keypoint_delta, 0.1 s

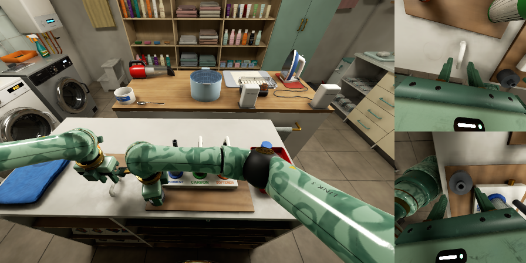R -135 515 214, 1 100 0, -19 0 98, 65. L -327 514 260, 0 100 0, 100 0 -2, 35. Base. Head 0 45. Camera 590, 0 71 71, 100 0 0

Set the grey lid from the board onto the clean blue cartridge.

R485528501500501501500501501 L500500500 B500500500 E499500
